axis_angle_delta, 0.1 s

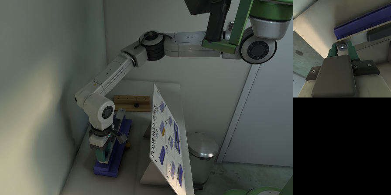R 694 423 111, 0 0 -100, 21 -98 0, 35. Base. Camera 303 832 769, 39 -72 -57, -86 -51 5

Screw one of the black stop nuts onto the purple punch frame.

position: 0.0 0.0 0.0; rotation: -0.05 0.03 -1.00 0.1; gripper: 0.0
base: 0.0 0.0 0.0
